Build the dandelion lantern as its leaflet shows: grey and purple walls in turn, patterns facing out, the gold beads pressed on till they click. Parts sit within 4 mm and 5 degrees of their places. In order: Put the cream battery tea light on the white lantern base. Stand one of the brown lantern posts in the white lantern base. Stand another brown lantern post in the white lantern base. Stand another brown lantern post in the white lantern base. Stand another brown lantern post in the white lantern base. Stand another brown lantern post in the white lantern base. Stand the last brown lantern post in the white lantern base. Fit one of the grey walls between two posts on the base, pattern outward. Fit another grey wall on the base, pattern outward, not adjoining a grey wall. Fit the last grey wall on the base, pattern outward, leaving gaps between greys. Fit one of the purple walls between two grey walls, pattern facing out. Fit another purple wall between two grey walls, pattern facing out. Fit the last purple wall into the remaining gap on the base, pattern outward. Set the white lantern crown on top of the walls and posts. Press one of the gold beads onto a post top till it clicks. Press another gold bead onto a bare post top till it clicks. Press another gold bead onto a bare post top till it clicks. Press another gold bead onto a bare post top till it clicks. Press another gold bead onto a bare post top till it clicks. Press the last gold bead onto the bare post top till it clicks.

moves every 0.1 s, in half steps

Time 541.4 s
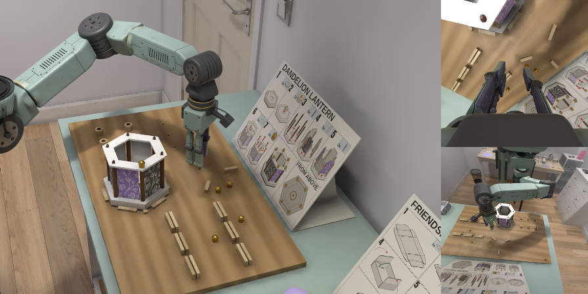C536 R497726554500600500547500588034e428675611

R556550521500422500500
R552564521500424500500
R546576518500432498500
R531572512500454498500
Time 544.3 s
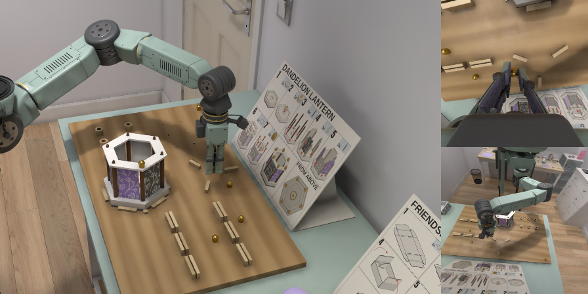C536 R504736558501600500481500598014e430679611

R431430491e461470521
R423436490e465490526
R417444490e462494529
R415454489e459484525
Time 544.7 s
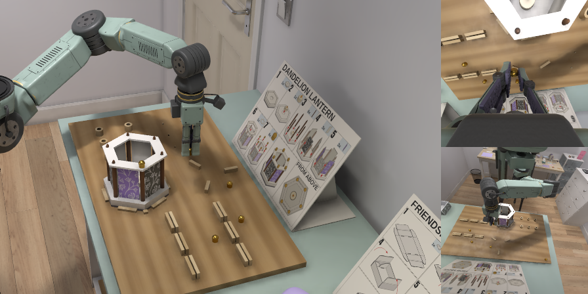C536 R488722556501600500481500598014e422675616

R415464489e457480521
R427480491
R454502494
R484520496
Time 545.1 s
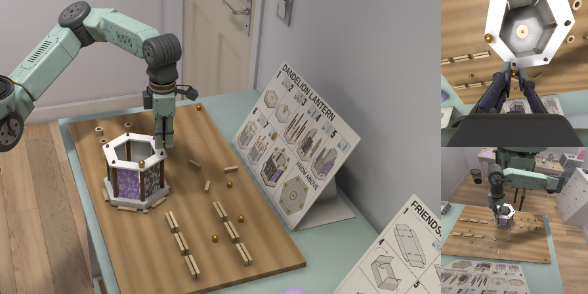C536 R473717555501600500481500598014e413672621

R498518498
hold
hold
R498506502500500500490
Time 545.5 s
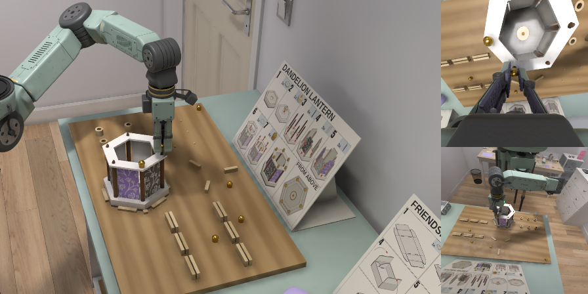C536 R473719554500600500481500598014e414673621

R498512502
R500514500
R502514500
R500516500
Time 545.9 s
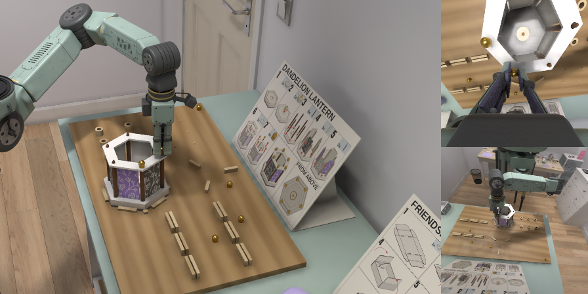C536 R473722554500600500481500598014e414674622

R500518500
R500522500
R500526502
hold
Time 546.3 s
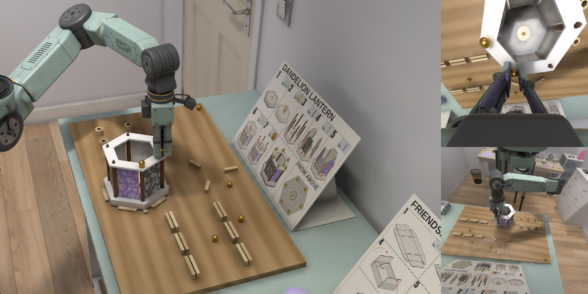C536 R473723554501600500481500598013e414674622

hold
R500514500
R500504500
R500498500
R500494500
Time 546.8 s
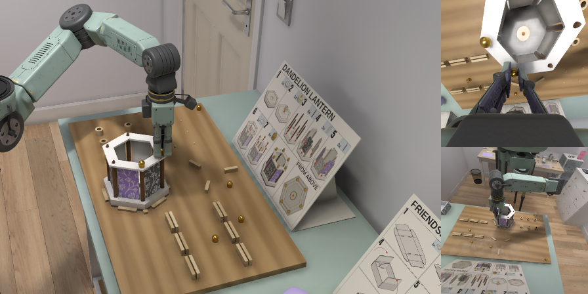C536 R473723554500600500481500598013e414674622

R500494500
R500496500
hold
hold
R500504500
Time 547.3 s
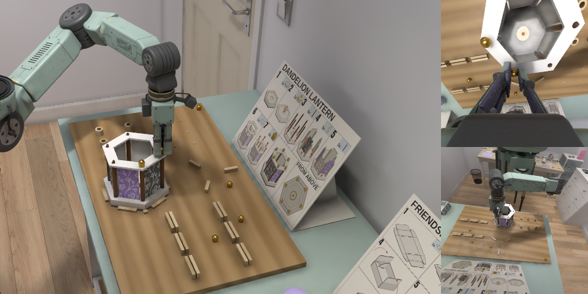C536 R473722554500600500481500598013e414674622

R500508500
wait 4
R500502500
hold
R498504502
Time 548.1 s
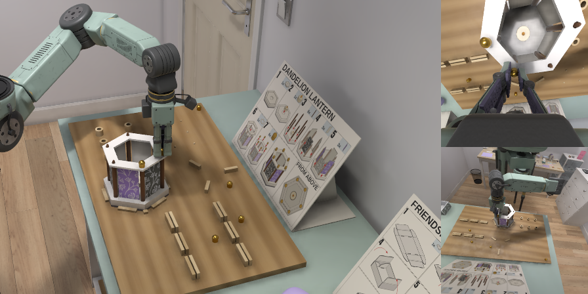C536 R473723554500600500481500598013e414674622

hold
R500502500
hold
R500504500502500500521
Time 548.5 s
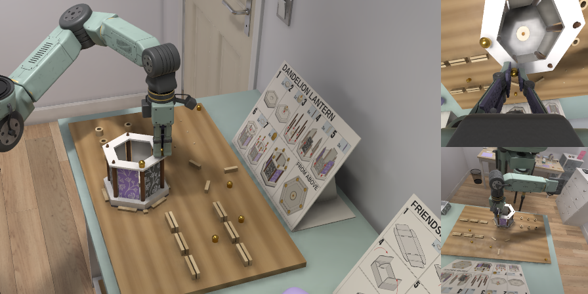C536 R473723554500600500481500598013e413674622

hold
R500502500
hold
hold
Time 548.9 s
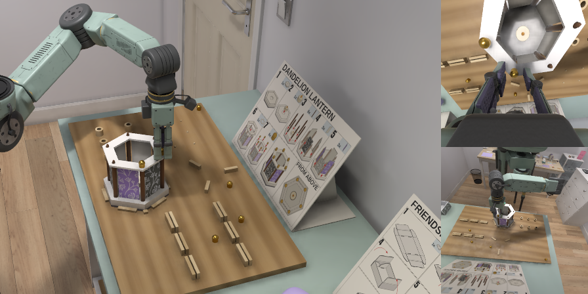C536 R473723555500600501481499598035e414674622

hold
R504488500
R512466503
R535462508
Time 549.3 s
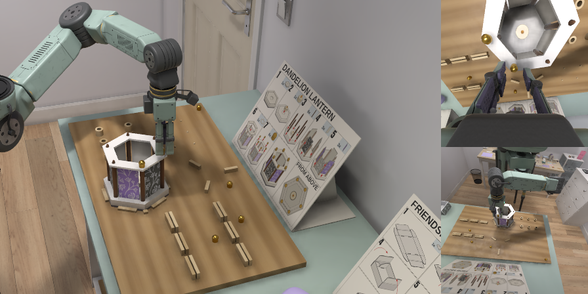C536 R474720555500600501481499598034e414672621

R567484514
R588510519
R592524522
R590532521
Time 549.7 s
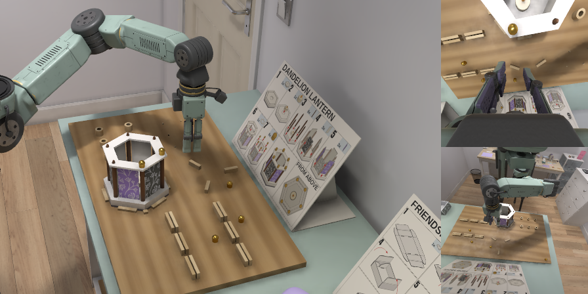C536 R493721559499600500481499598034e423674615

R588542521
R584552519498500498500
R580560518
R568570517
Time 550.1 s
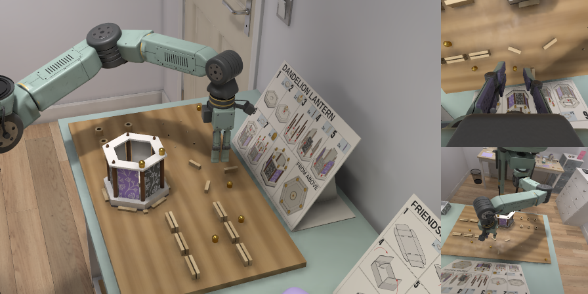C536 R511732563499600499480500598034e433681609

R557580513
R541576509
R522564505
R508544501
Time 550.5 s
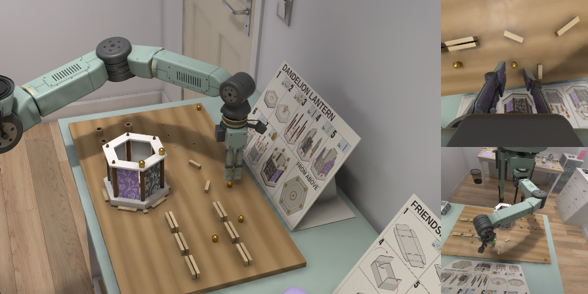C536 R518746565499600500481500598034e438690607

R502520498
hold
hold
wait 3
R500498500
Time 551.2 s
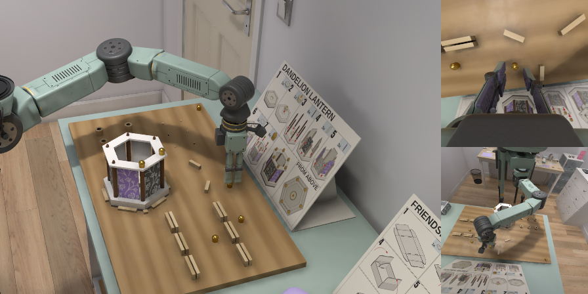C536 R518748565500600500481500598034e438691607

hold
hold
hold
R500514502500500500492
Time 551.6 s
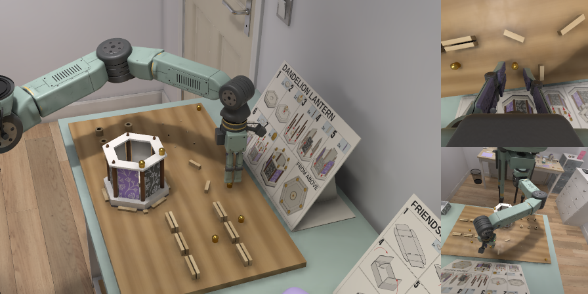C536 R518748565500600500481500598034e438691607

R500528502
R500532500
R500530500
R498522500
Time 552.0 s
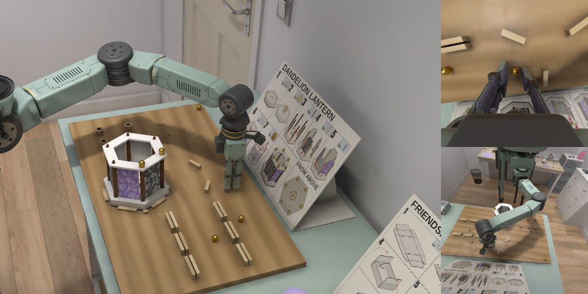C536 R518755565500600500481500598026e438694608

R500512502
R500506500
R500502500
hold
hold
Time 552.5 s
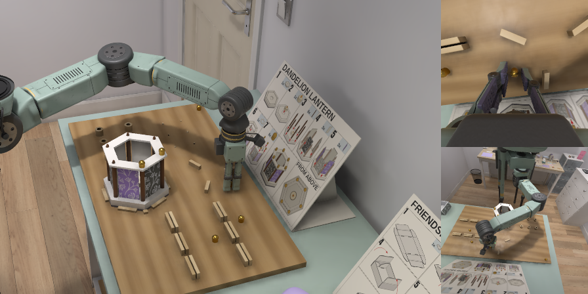C536 R518756565500600500481500598026e438694608

R500498500500500500487
hold
R500500500
hold
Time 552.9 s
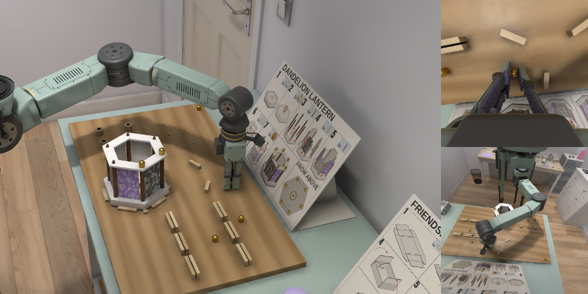C536 R518756565500600500481500598015e438694608

hold
hold
R500486500
R498462500500500500497
R486436502e489474505
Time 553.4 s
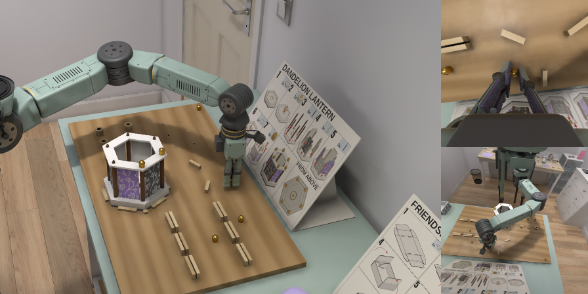C536 R518752565500600500481500598015e438692608

R467420504e478468515
R451418506e467458522
R437424506
R426432509
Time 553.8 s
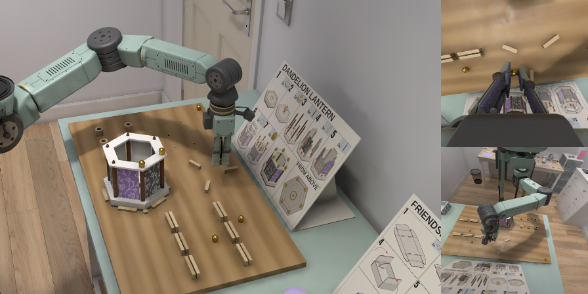C536 R508735566501600500481500598014e431684613

R418440510
R414448509
R410454509
R408460511
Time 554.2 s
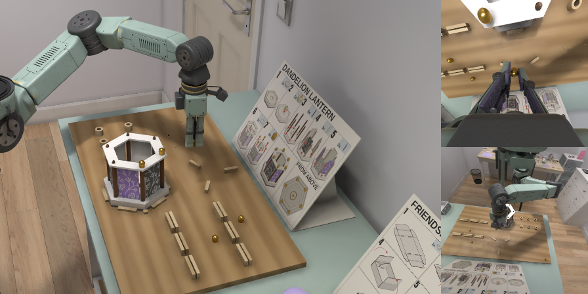C536 R492724568501600500481500598014e417677621

R406464512
R408470511
R416480510
R439498506
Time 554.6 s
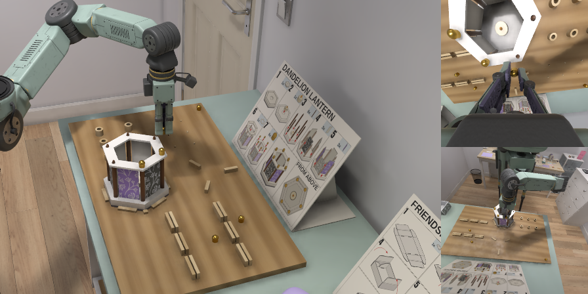C536 R470717571501600500481500598014e401673628

R469516504
R492520499e501516508
R500512498
hold
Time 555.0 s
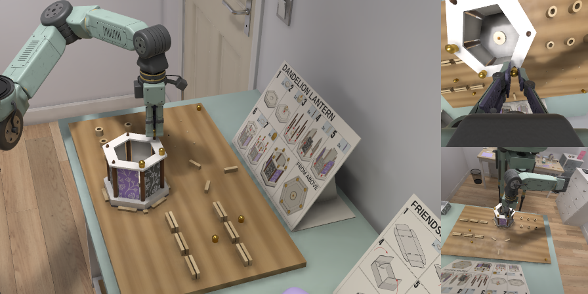C536 R466720571500600500481500598014e399675630

hold
R500506502500500500493
R500510502500500500493
R500514500500500500493
